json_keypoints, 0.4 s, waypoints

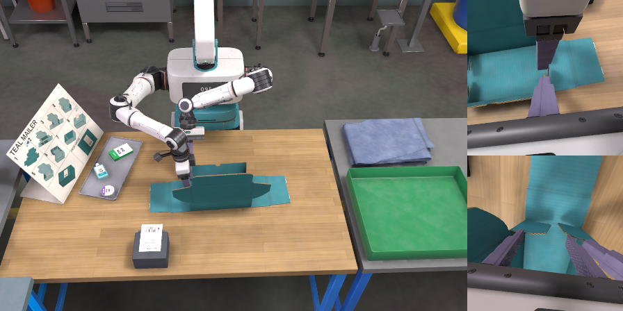R 543 -73 91, 3 14 -99, -100 -4 -4, 90. L 451 -76 92, 56 0 -83, 2 -100 2, 0. Base. Camera 1663 7 1491, -67 5 -74, 5 100 2
{"right": {"points": [539.4, -89.3, 209.4, 597.9, -70.7, 92.6, 488.4, -74.9, 88.6]}, "left": {"points": [384.3, -76.1, 191.6, 451.5, -86.4, 92.2, 451.0, -66.4, 91.9]}, "base": [0.0, 0.0, 0.000]}

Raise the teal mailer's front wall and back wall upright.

{"right": {"points": [526.8, -94.1, 190.0, 571.9, -76.3, 71.0, 480.0, -79.7, 71.2]}, "left": {"points": [386.6, -76.1, 179.9, 451.7, -85.4, 79.0, 451.2, -64.9, 78.9]}, "base": [0.2, 0.0, 0.001]}
